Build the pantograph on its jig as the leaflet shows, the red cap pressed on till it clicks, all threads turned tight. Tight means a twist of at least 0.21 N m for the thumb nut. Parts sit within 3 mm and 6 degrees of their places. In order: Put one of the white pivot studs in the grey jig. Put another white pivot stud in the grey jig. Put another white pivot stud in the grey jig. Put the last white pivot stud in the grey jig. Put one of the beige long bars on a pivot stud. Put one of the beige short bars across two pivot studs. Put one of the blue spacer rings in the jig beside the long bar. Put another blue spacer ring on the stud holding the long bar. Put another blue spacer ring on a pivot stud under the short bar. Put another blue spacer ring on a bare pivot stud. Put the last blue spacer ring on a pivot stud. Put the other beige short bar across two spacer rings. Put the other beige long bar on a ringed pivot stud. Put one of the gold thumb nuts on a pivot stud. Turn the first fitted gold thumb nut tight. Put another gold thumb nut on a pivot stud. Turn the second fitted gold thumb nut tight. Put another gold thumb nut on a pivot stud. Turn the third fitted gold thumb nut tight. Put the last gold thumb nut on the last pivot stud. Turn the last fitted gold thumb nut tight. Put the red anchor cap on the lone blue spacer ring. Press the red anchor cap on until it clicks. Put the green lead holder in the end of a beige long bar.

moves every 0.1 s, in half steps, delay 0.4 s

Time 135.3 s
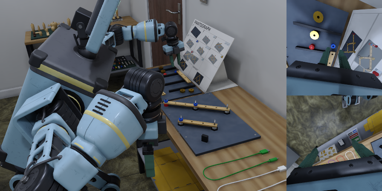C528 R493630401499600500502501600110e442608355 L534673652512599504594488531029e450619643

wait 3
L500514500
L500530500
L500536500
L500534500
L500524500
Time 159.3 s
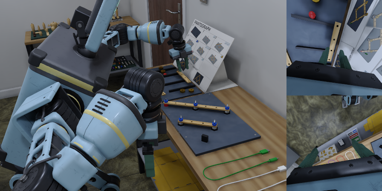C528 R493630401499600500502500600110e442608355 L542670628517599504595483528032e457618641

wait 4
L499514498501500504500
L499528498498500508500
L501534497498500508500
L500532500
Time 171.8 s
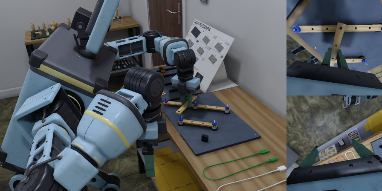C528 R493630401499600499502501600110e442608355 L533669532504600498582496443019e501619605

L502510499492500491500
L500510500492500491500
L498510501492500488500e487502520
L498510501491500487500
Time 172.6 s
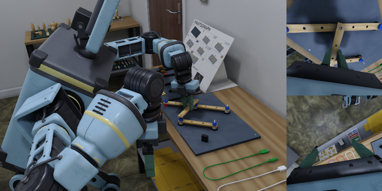C528 R494630401499600500502500600110e442608355 L535673531515598490581482444019e499621608

L502508499509500513500
L502504499513500520500
L502504499513500520500
L500504500511500517500
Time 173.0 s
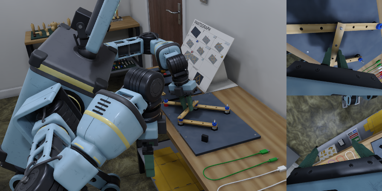C528 R493630401499600500502501600110e442608355 L535675531521597486580475445019e496623612

hold
hold
L500502500500500500510
L500502500500500500509
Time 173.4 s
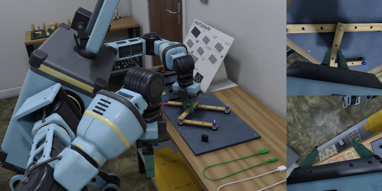C528 R493630401499600499502501600110e442608355 L535676530508600495582491444019e500622606

hold
hold
L500498500
L500480500499500503500
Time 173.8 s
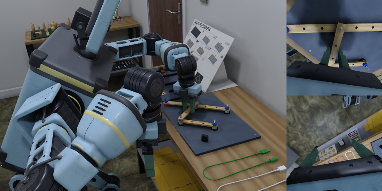C528 R493630401499600499502501600110e442608355 L535676531506600497582493443029e501622604

L498458501502500506500
L488448522504492507500
L475452550504482507500e478470536
L467468574502474503500
L462488587501468502500
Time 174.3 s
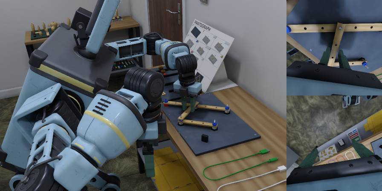C528 R494630401499600499502501600110e442608355 L535673531504600496582494443028e501621604

L458498592501466502500
L457500591500466500500
L457500591500466500500
L458500592501466502503
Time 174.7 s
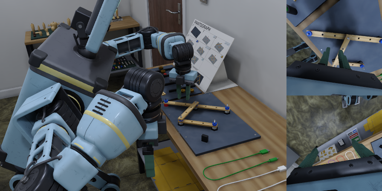C528 R493630401499600500502500600110e442608355 L530664543501600499590498456028e497616611

L458500592501466502500e414496559
L458500592500466500500e406494554
L458500592500466500500
L458500592501466502500
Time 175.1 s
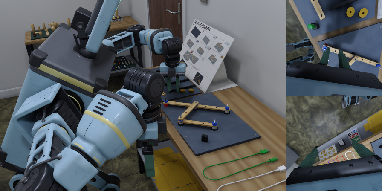C528 R493630401499600500502500600110e442608355 L520664563501600499598498481028e481617628

L458500592501466502500
L458500592500464500500
L458502590500466500500
L461506586501468502500
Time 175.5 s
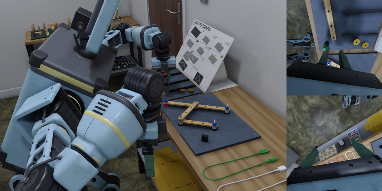C528 R493630401499600500502500600110e442608355 L511665583501600499600499507031e461616640

L468522571501474502500
L476538551500480500500
L486540530
L495532511
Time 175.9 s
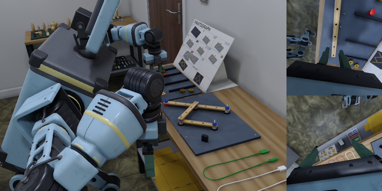C528 R493630401499600500502500600110e442608355 L502665603501600499595499532031e439617645

L498518501
L500506500
hold
L500500500500498500500
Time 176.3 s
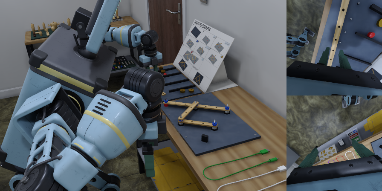C528 R493630401499600500502500600110e442608355 L498672613501600499590499544031e427617646

hold
hold
hold
L500516500
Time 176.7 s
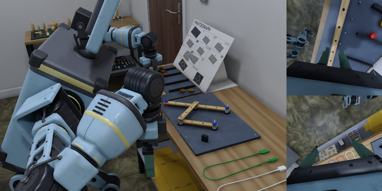C528 R493630401499600499502501600110e442608355 L498674613501600499590499544031e427617646

L501530502
L501536502
L500534500
L500526500
L500516500
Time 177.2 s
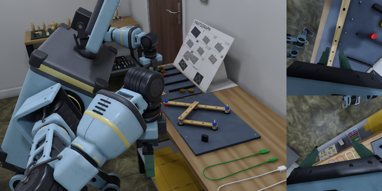C528 R493630401499600500502501600110e442608355 L498675613501600499590499544031e427617646

L500508500
hold
hold
L500500500502498499469
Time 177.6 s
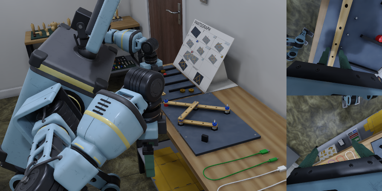C528 R493630401499600499502501600110e442608355 L498682613501600499590499544031e428617646

hold
L500500500500500500500
hold
L500496500
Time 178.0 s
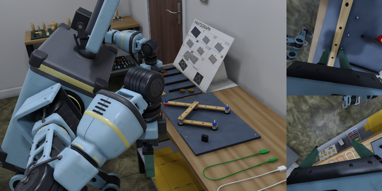C528 R493630401499600499502501600110e442608355 L498683613501600499590499544031e428617646

L500474500
L502448499
L504428492500502500500e506502501
L511422481500506500500e521504503
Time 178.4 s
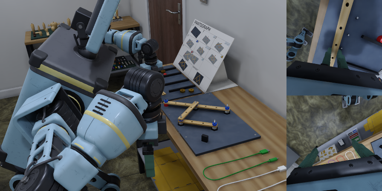C528 R493630401499600500502501600110e442608355 L498683613501600500589499545019e428617646

L526442452501512502500
L540468426501520502500
L549488410498524501500
L550496405498524501500
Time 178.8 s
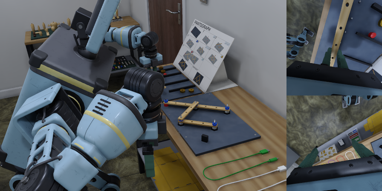C528 R493630401499600499502501600110e442608355 L499671612502600500590499544019e427617646

L549500403500524500500e608498472
L552500404499526498500e604494465
L552500404499526498500
L550500405500526500500
